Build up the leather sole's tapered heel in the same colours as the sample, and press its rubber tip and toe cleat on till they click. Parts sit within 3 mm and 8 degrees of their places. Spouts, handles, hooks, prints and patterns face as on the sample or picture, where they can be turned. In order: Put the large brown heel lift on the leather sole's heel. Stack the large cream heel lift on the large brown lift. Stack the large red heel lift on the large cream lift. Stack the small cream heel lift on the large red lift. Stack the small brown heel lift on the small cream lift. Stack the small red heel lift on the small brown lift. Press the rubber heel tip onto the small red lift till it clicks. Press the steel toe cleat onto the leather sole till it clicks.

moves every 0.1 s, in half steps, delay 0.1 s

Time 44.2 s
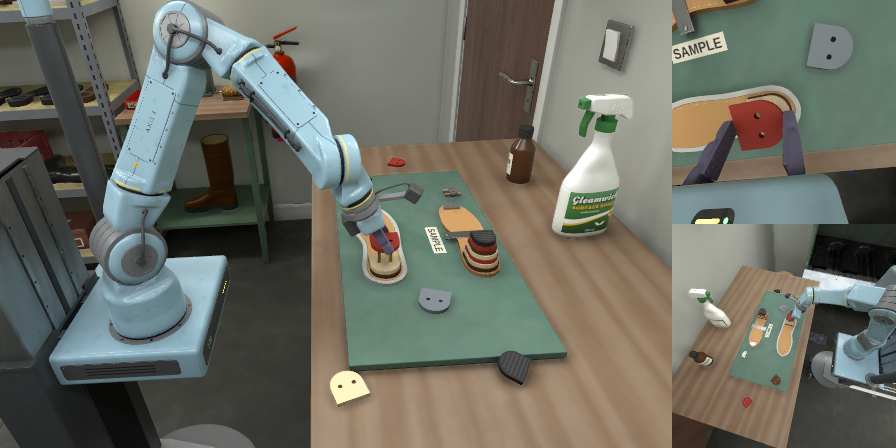C532 R519626426546589502504500400056e438536461

R499508498
hold
R500502500
hold
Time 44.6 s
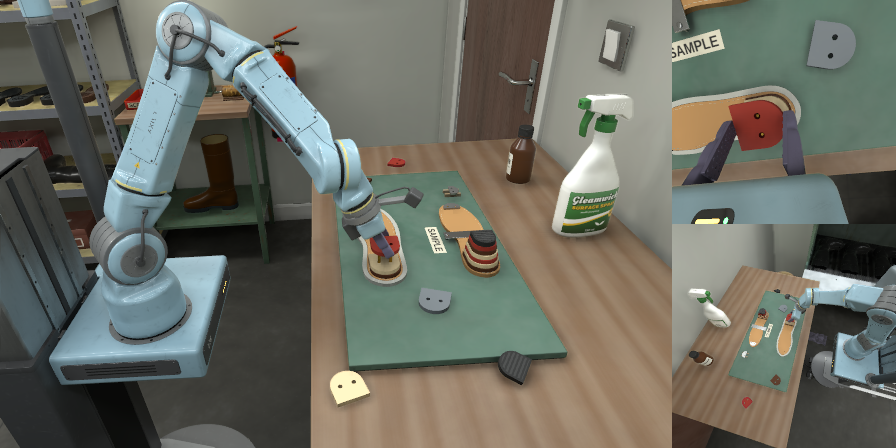C532 R519628426546589502504500400056e438536461

hold
R500508500
R498516501
R500530500
R500538500
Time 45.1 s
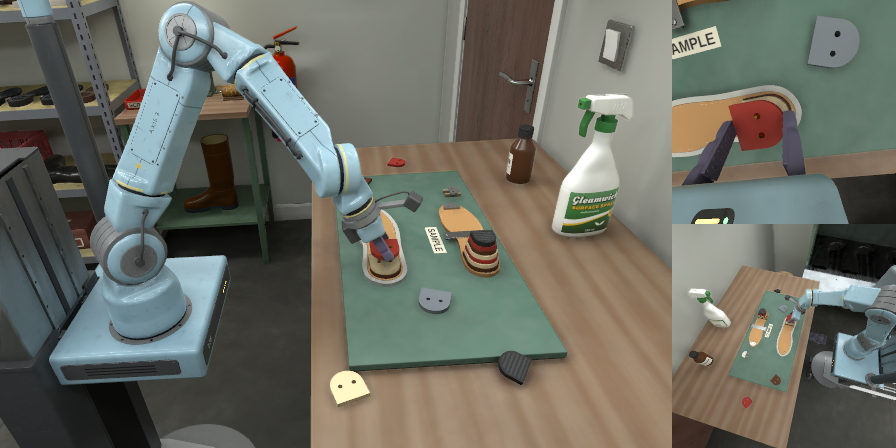C532 R519631426546589502504500400056e440537460

R500532500
R498518501
hold
hold
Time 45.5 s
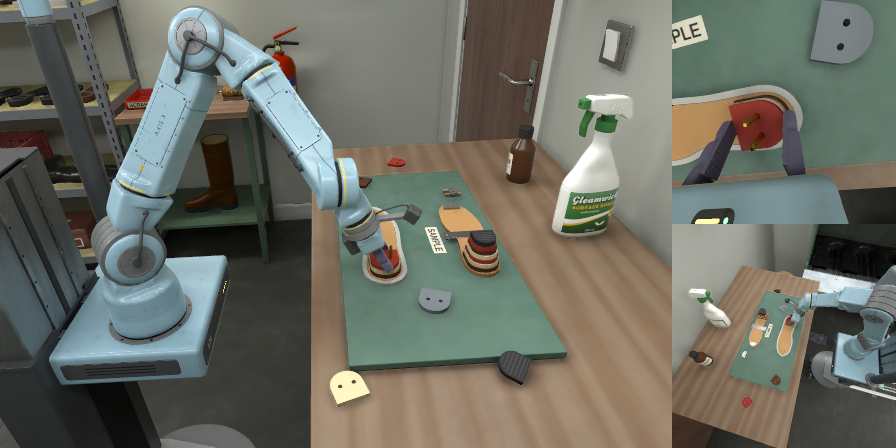C532 R519636426546589502504500400056e443538460

hold
R500502500500500500510
hold
hold
hold
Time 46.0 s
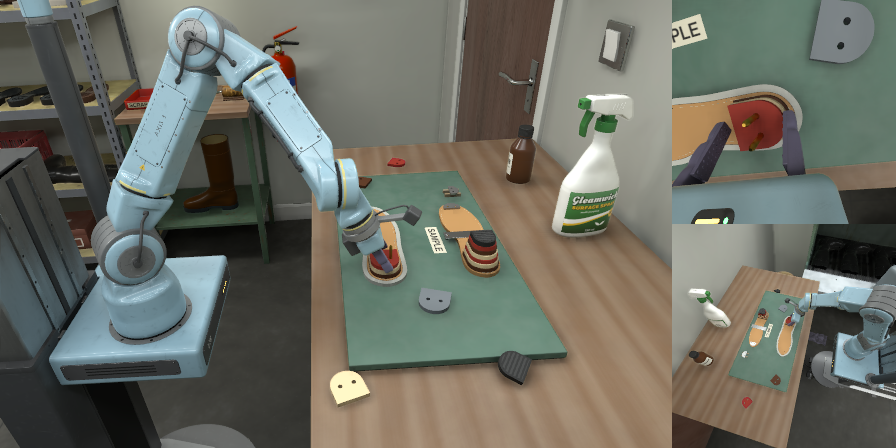C532 R519636426545589502504500400066e443538460

R502500499
R501500497
R500498496
R501494497
R501482497
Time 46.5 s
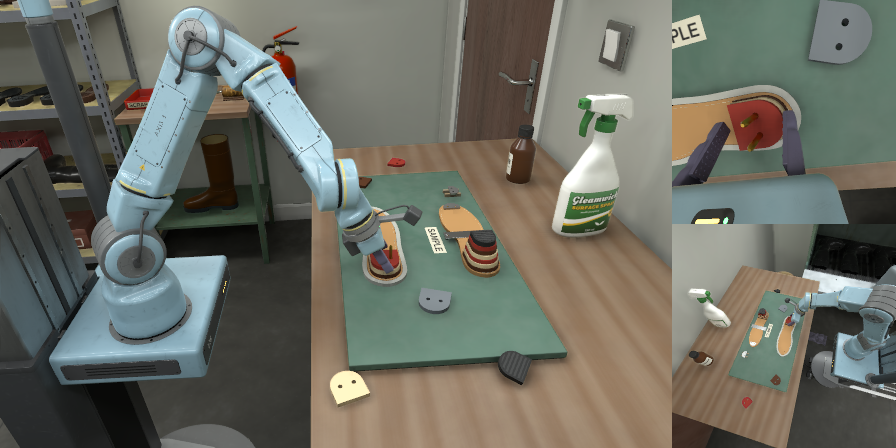C532 R519635425545589502504500400066e443538459

R500468500
R496454495500502500500
R494446485500508500500
R489448472500514500500
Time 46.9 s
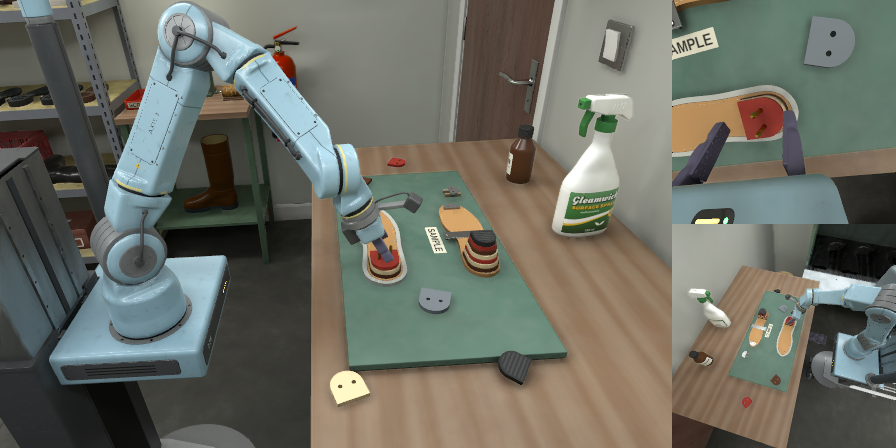C532 R518626424546589501502500400066e437535460

R484458457500522500500
R476472443500528500500
R473486433498534501500
R469498429498538501500
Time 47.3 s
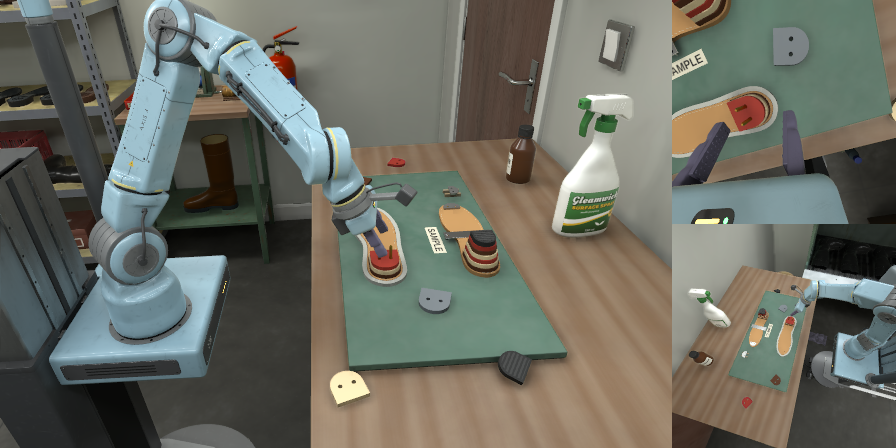C532 R513619412545589492482500402066e434534460

R468504427500540500500
R467508425500538500500
R468512427500538500500
R469516429498538501500
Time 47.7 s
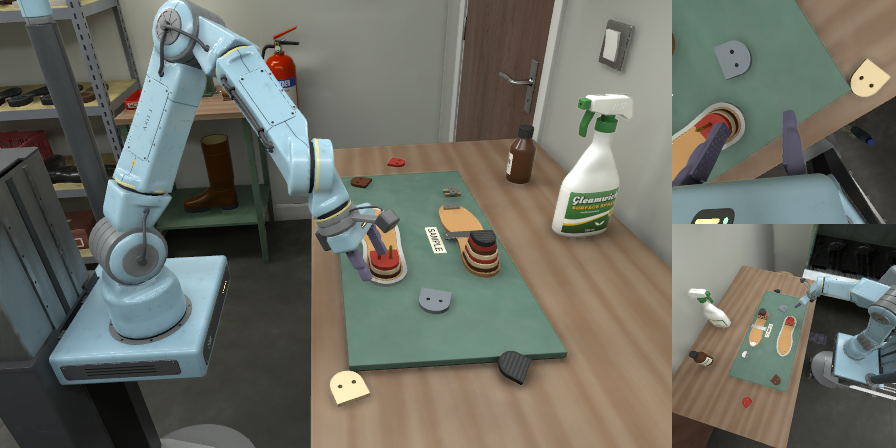C532 R506621396541589479454501411066e438536461

R469518429498540501500
R469522429500540500500
R469526430500538500500
R467530431500538500500
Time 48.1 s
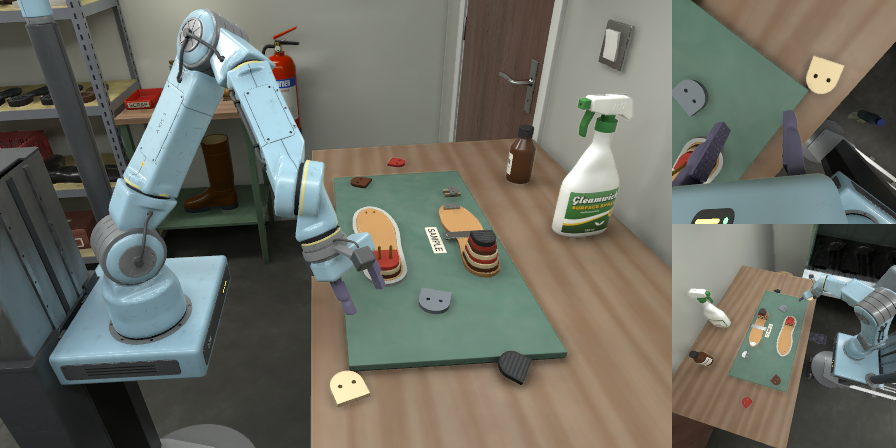C532 R499626381533589468430500429066e448542461

R469534435498538501500
R473538440498538501500
R477538451500536500500
R482536464500532500500
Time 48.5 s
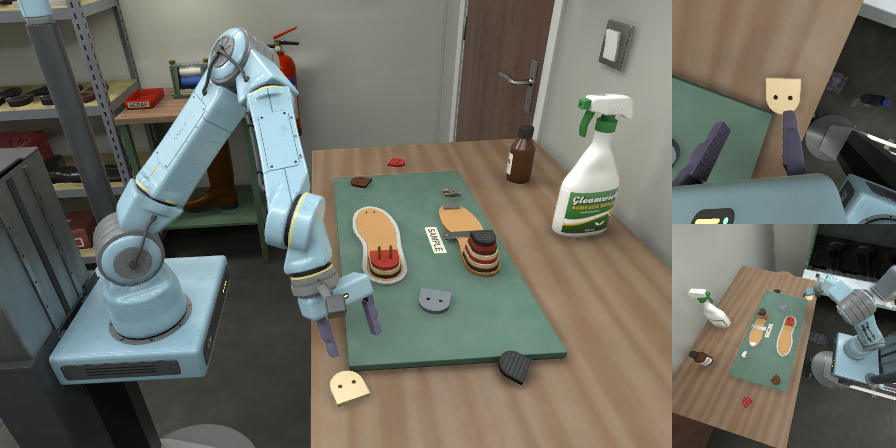C532 R493634368522589460412500452066e461551458

R488528479498524501500
R493520492498516501500
R495510498500510500500
R497504499
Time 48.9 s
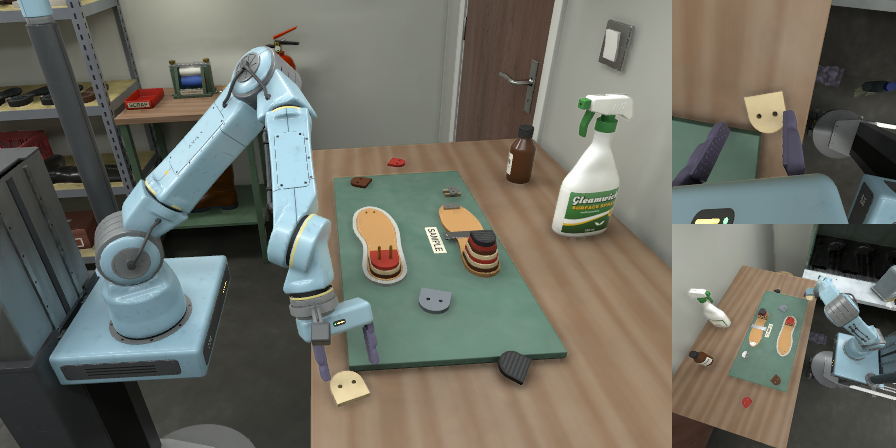C532 R491638365516589457407500465066e467557459

hold
hold
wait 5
R501508497500500500497
R502516495500502500500
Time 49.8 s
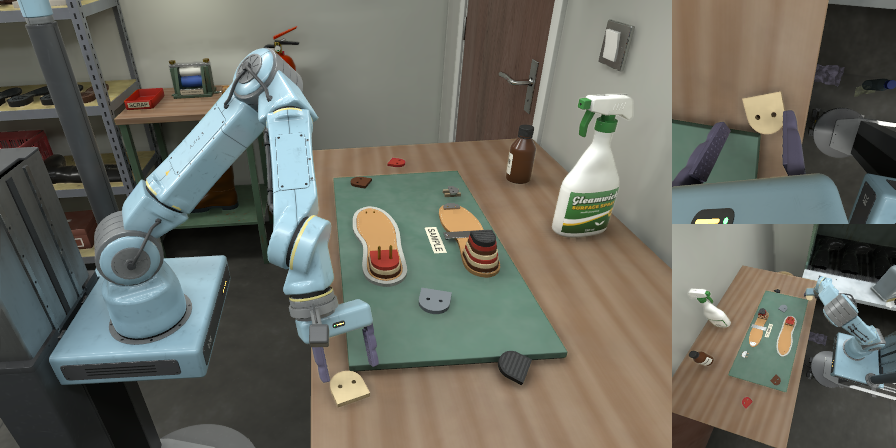C532 R491638365516589457406500465066e468557459

R503526492
R503532492
R500526496
R499514498
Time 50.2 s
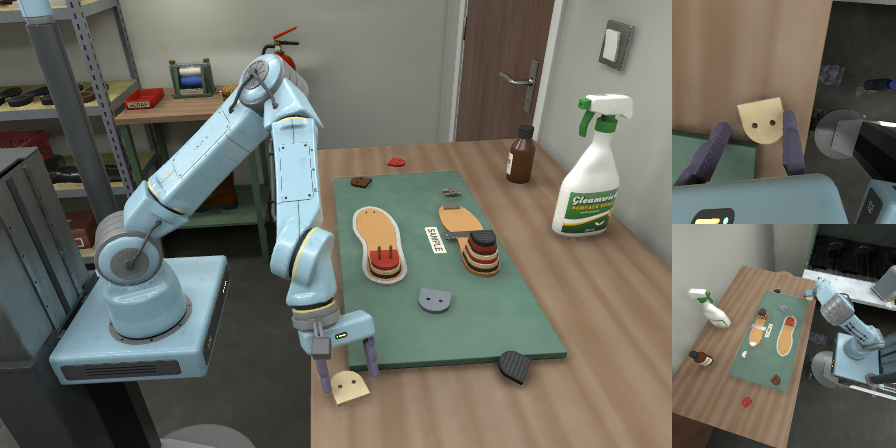C532 R491644363515589457406500466063e471560456

hold
hold
hold
R500500500500500500479
hold
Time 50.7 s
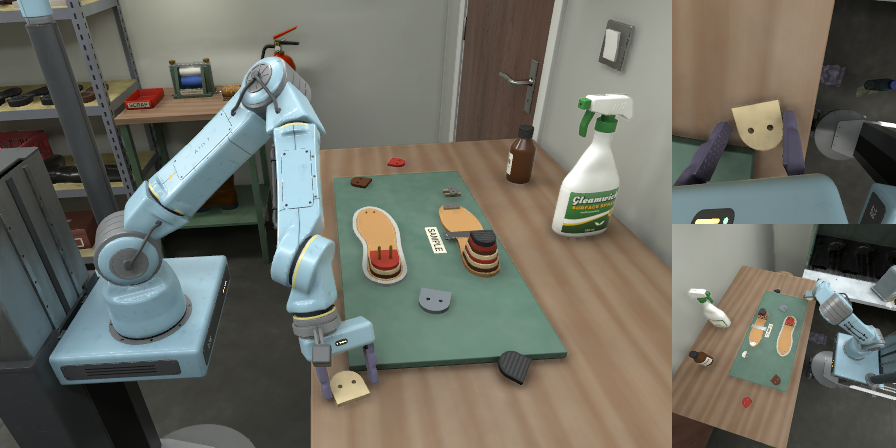C532 R491645363516589457406500465063e471560456

hold
hold
hold
hold
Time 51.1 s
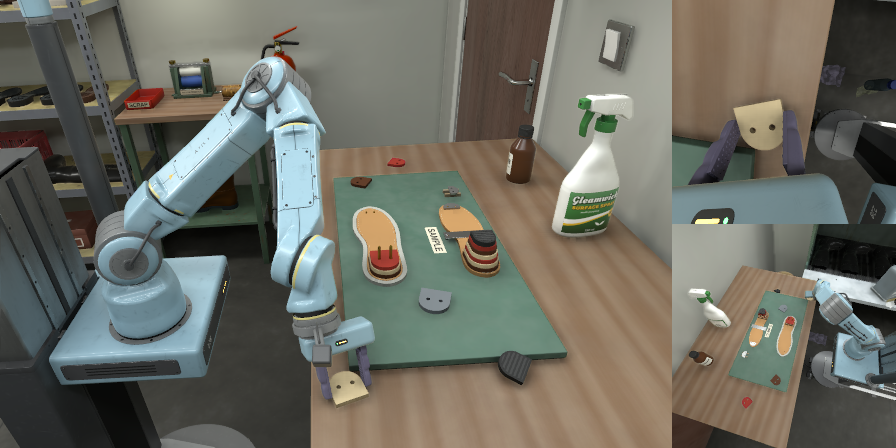C532 R491645363516589457406500466051e471560456

R500498500
R500496500
R501488502
R501478502
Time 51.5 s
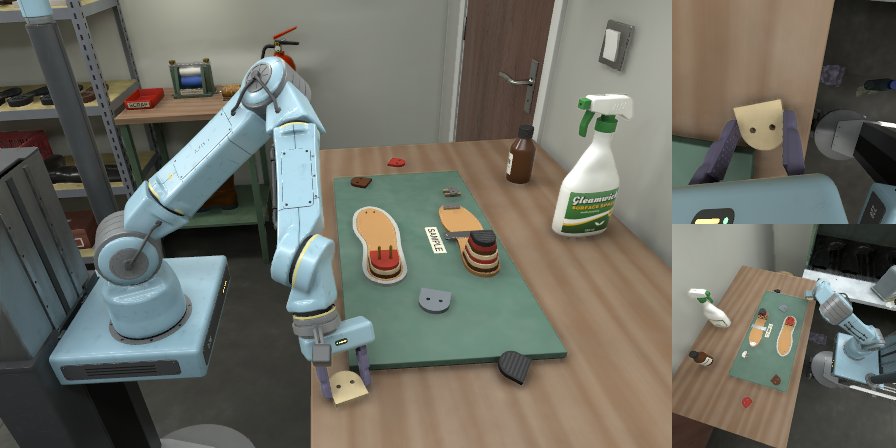C532 R491645363515589457406500466050e470559456

R503470503500494500500
R504464505500490500500
R505464509500482500500
R509468514500474500500
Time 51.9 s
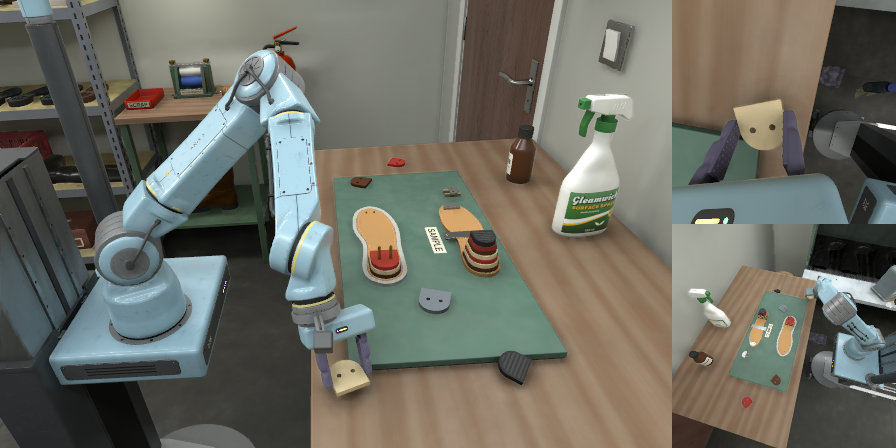C532 R492638364518589458408500460050e465554457

R513474517500468500500
R516478520500464500500e450450474
R515482522501464497500e448452471
R514482520501464497500e453460471
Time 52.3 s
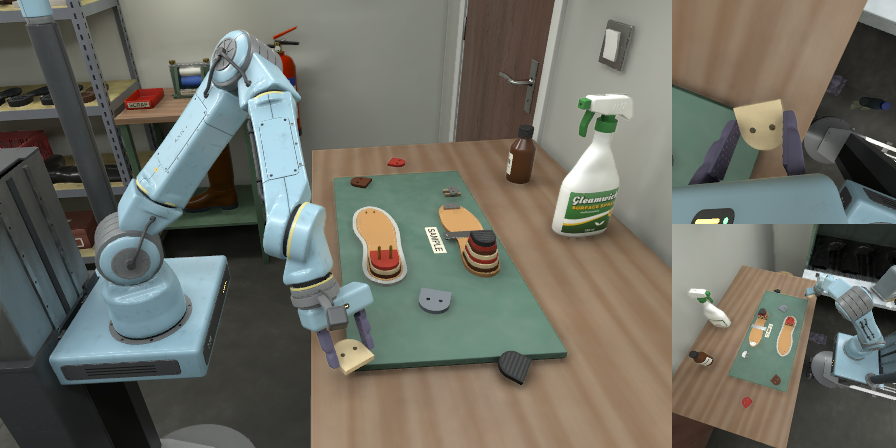C532 R495632368528589463421500439050e455544452

R517484521500462500500e457466471
R517484523500462500500
R517488523500462500500
R516490524500462500500
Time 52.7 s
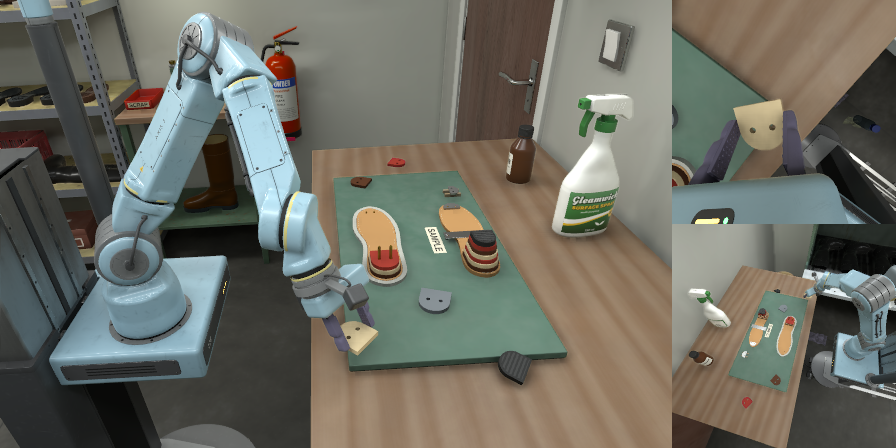C532 R498629373538589473441500419050e447538446

R516492526502464499500
R516492526502464499500
R518492525500462500500
R518492525500462500500
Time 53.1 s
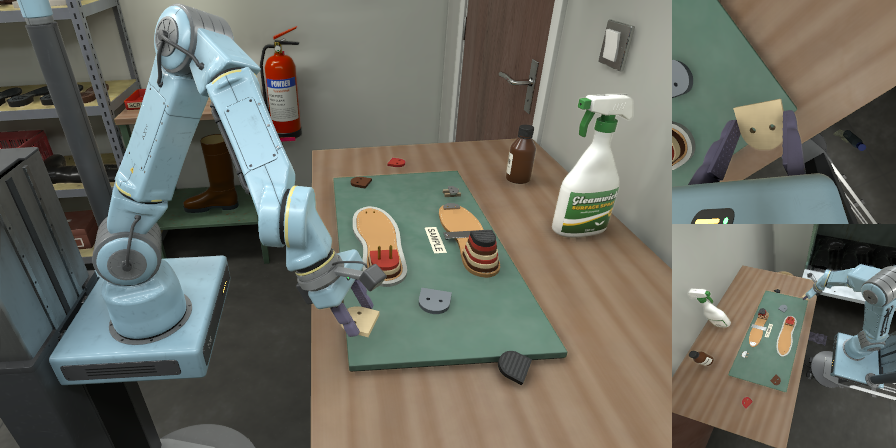C532 R502627378544589485466500406050e442535441

R516494526500462500500
R517494528500464500500
R518494530500464500500
R518494530502462499500
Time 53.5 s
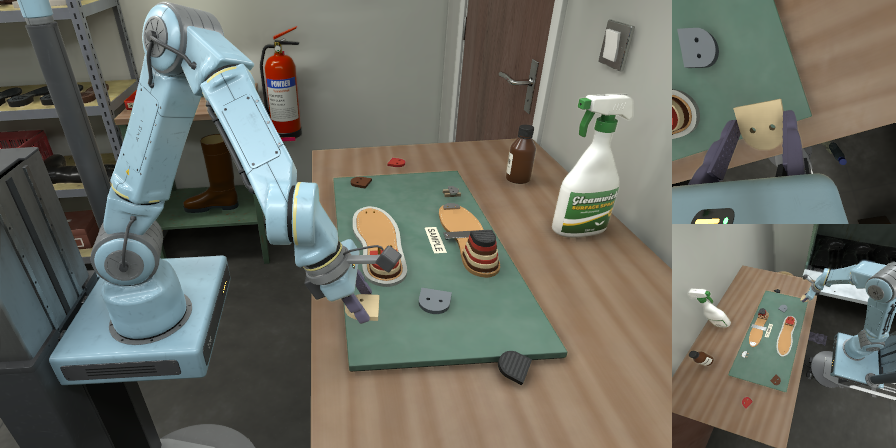C532 R506626384546589497494500400050e440534438

R515494528502462499500
R515494528500462500500
R517494532500462500500
R517496532500464500500
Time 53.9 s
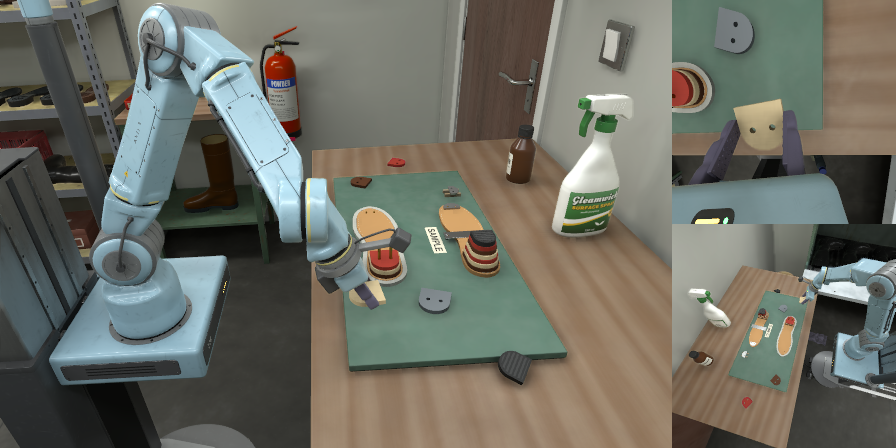C532 R509624391545589511523500403050e440534435

R514496531501464502500
R514496531500462500500
R515496533500462500500
R515496533502462499500
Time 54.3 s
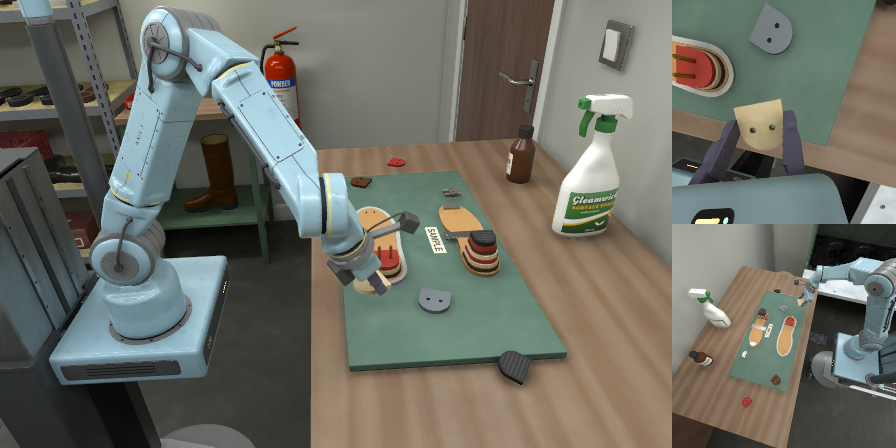C532 R513623398540589523549500413050e442535434

R513496534502462499500
R513496534500464500500
R513496534500462500500
R513498534500462500500
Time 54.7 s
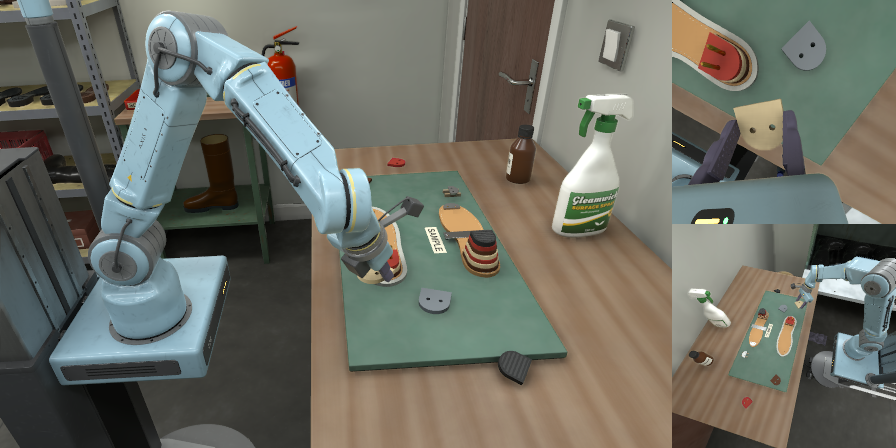C532 R516622405532589533572500430050e445536432

R513498534500462500500
R512498536500462500500
R509500535500464500500
R509502535500464500500
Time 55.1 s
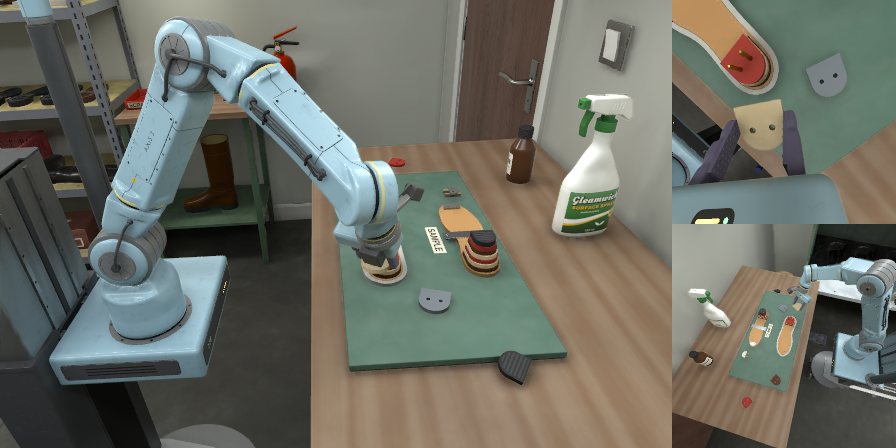C532 R518622413521589541589500454050e448538432

R509502535500462500500
R509504535500462500500
R508504533500464500500
R506504534500466500500
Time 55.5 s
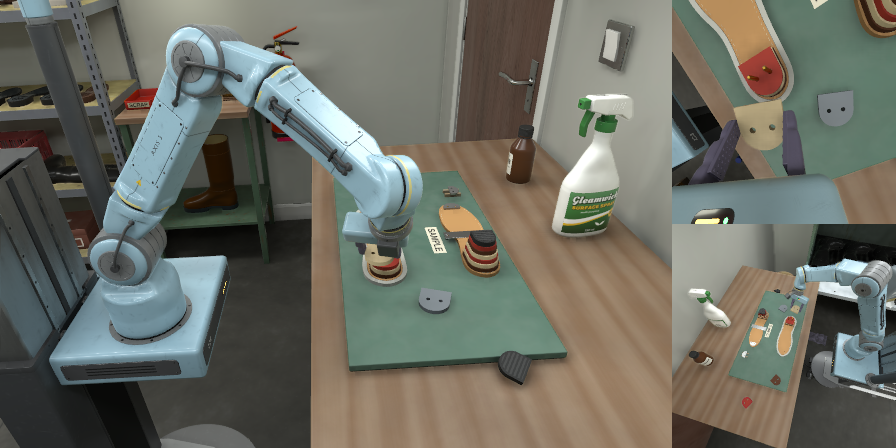C532 R520623420509589545598500481050e452541432

R504504528500470500500
R504504522500476500500
R504502516502484499500
R501500508500490500500
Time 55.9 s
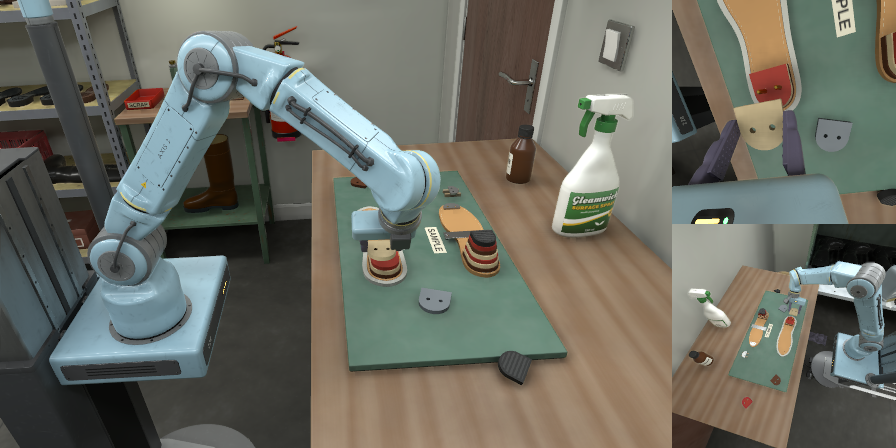C532 R521624426499589546600500502050e455543432

R499500503
hold
hold
hold
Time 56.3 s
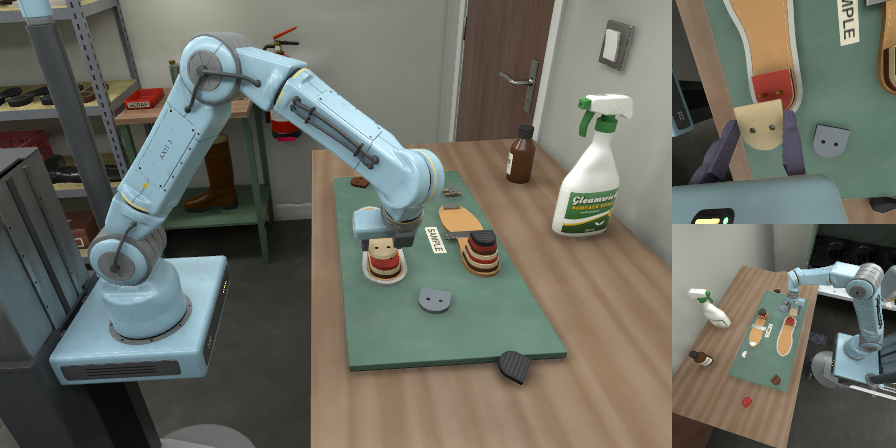C532 R521624427498589546600500504050e455543432

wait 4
R501500504
R504500509
R505502519
R506504528
R505506530
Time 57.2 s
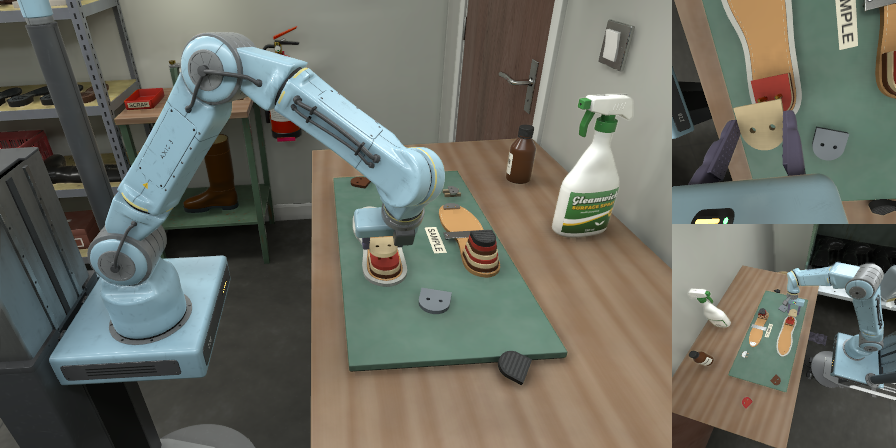C532 R522624430498589546600500504050e455543434

R507506529
R506508521
R502508512500502500500
R500510504
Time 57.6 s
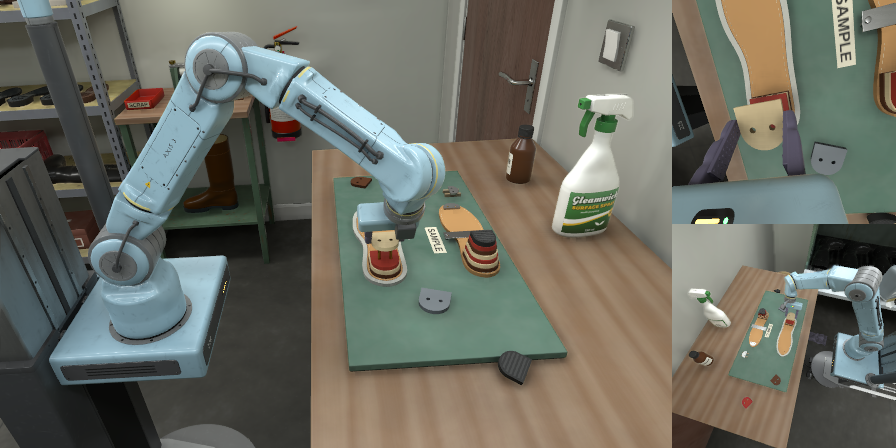C532 R524625435498589546600500504050e456543436

R500508500
R500510500
R500510500
hold
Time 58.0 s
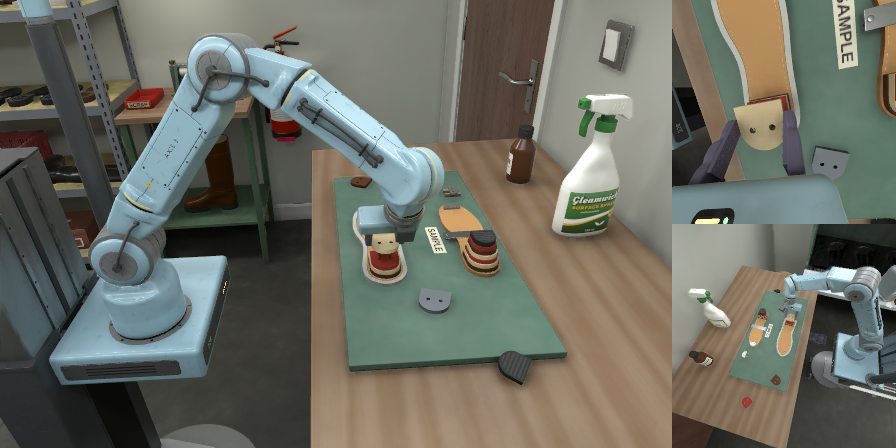C532 R523628435498589546600500503050e456544436

hold
hold
R500506500
R500512500
R500524500
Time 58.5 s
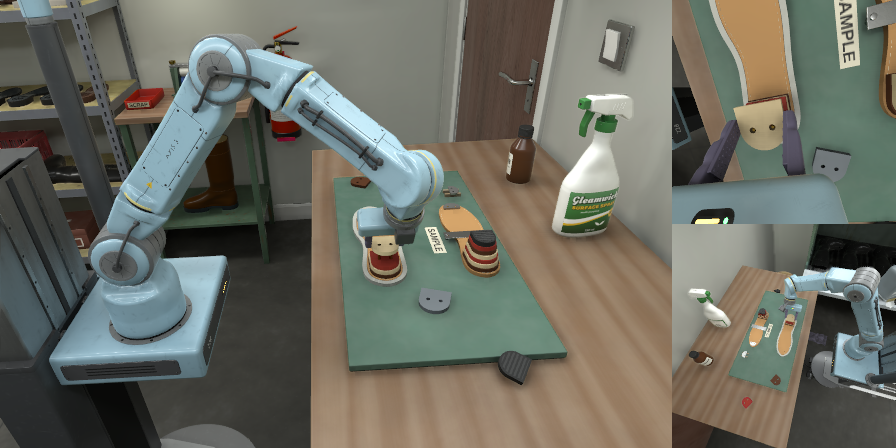C532 R523629435499589546600500504050e457544436

R500530500
R500524500
R500512500
hold
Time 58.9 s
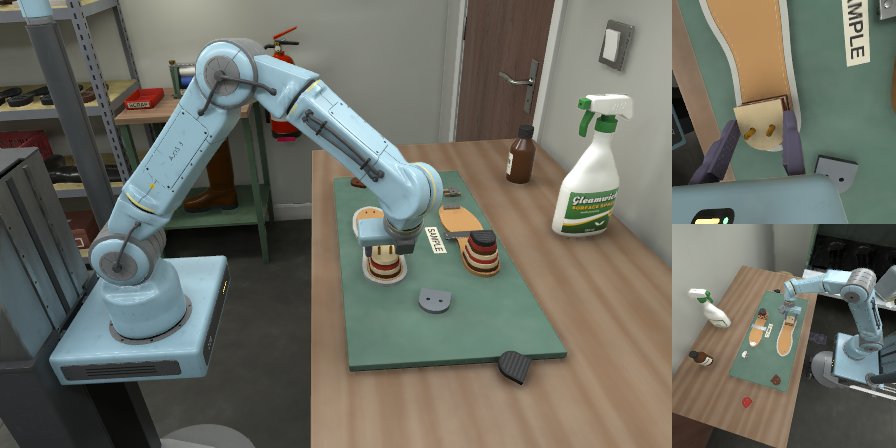C532 R523634435498589546600500504050e459546436

hold
R500502500500500500510
hold
hold
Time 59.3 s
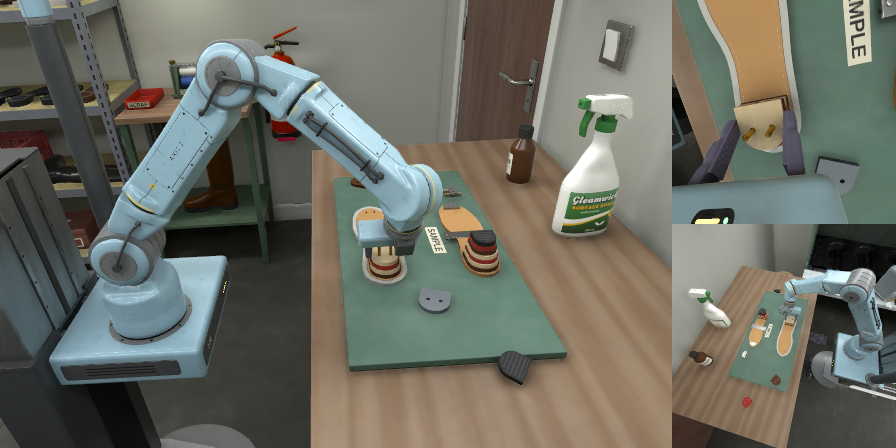C532 R523634435499589546600500503054e459546436

hold
R502500499
hold
R504500499
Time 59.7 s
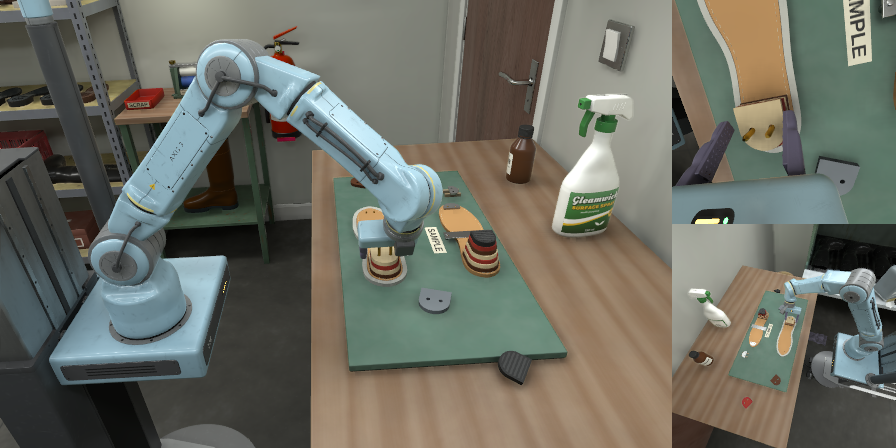C532 R524634435498589546600500504061e459546436

R504496500
R503490501
R500476500
R499462503503502501500
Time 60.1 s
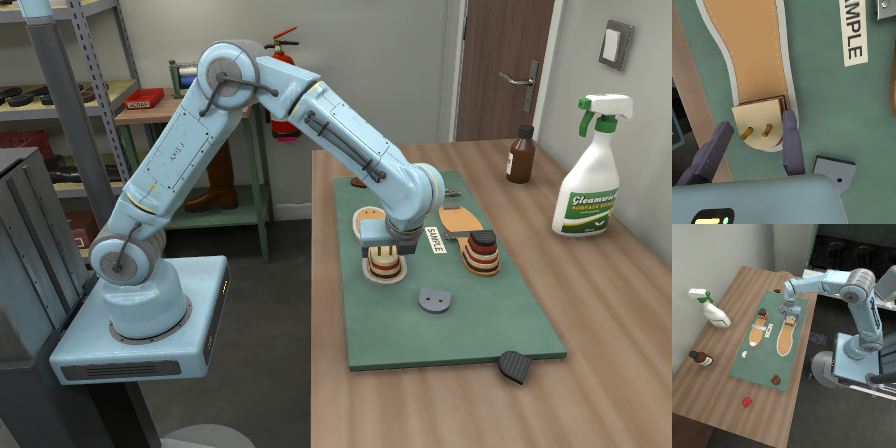C532 R524633435498589546600500504061e458545436

R499454509504504500500
R499452515506510500500
R497456525511516500500
R496468534515522499500
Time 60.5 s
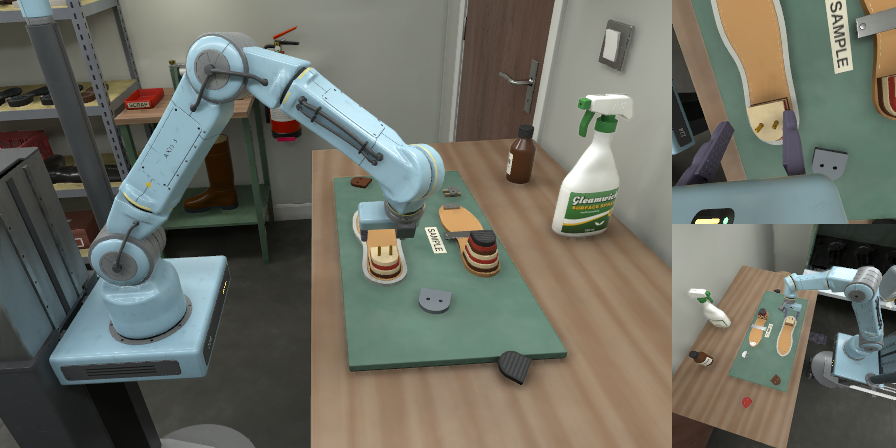C532 R524622438501587549600500498061e453542436

R497480542516528498500
R495486549518530497500
R493490550518532497500
R491492550516534496500
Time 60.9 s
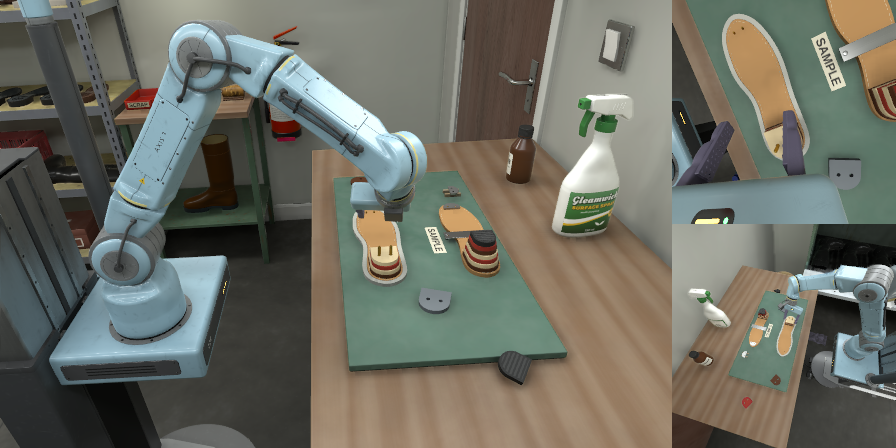C532 R523618447514580558597500477061e447537439

R492494552511534496500
R490496553507536497500
R491500555506536498500
R490502557503536497500
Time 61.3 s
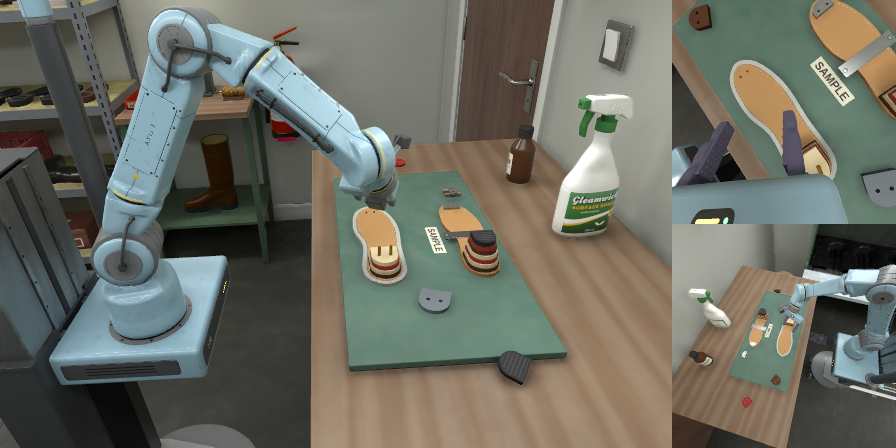C532 R521617459532575558587500452061e438533444

R490502557503538497500
R488500558503538497500
R487502556501538497500
R487504556501538497500
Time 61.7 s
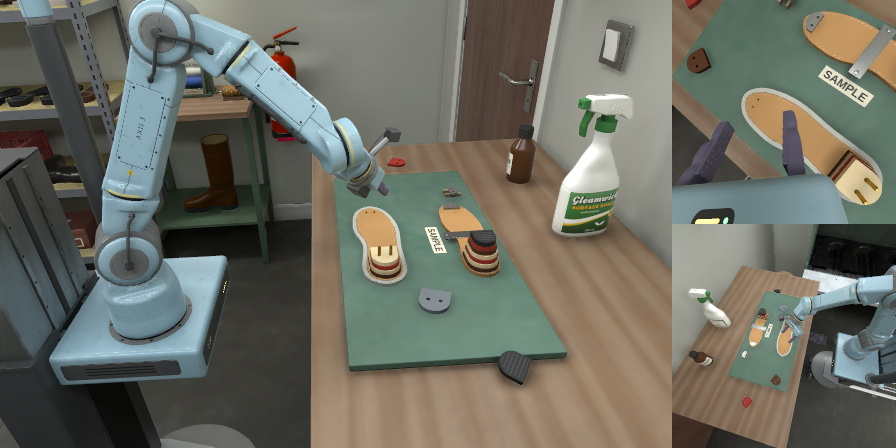C532 R519618472549572549570500429061e429530449

R488506558500538500500
R486508559498538501500
R486510559498536501500
R486510559499536503500e484504549
